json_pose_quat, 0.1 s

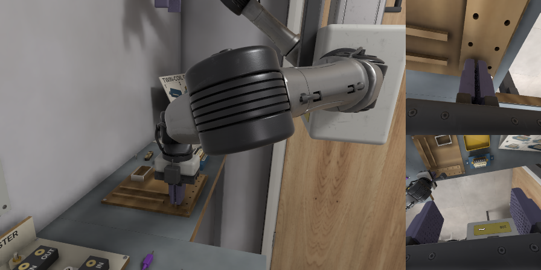R 500 30 487, 0 0 -100, 0 -100 0, 94. L 390 291 34, 0 1 -100, -100 0 0, 3. Base. Camera 211 849 381, 20 -93 -31, -97 -22 3
{"right": {"position": [0.500, 0.030, 0.487], "rotation": [0.000, -1.000, 0.000, 0.000], "gripper": 0.094}, "left": {"position": [0.390, 0.291, 0.034], "rotation": [0.003, -0.706, 0.708, 0.001], "gripper": 0.003}, "base": [0.000, 0.000, 0.000]}

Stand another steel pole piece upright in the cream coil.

{"left": {"position": [0.390, 0.289, 0.048], "gripper": 0.000}}
